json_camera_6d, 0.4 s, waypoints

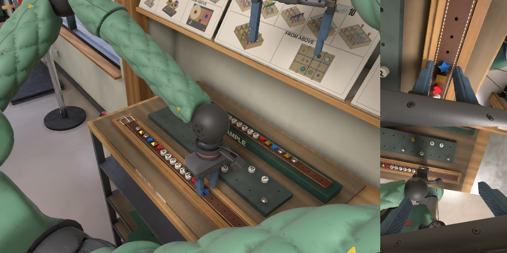R 177 -159 593, -1 80 59, 88 29 -37, 110. L 43 160 840, -1 81 59, -79 36 -50, 33. Camera 683, 1 -80 -59
{"right": {"position": [0.177, -0.159, 0.593], "rotation": [0.472, -0.519, 0.713, 0.882, 0.289, -0.373], "gripper": 0.110}, "left": {"position": [0.043, 0.160, 0.840], "rotation": [0.617, 0.471, -0.630, -0.787, 0.358, -0.503], "gripper": 0.033}}

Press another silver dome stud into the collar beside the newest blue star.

{"right": {"position": [0.177, -0.159, 0.594], "rotation": [0.472, -0.519, 0.712, 0.882, 0.288, -0.374], "gripper": 0.110}, "left": {"position": [0.043, 0.124, 0.852], "rotation": [0.617, 0.472, -0.630, -0.787, 0.358, -0.503], "gripper": 0.033}}
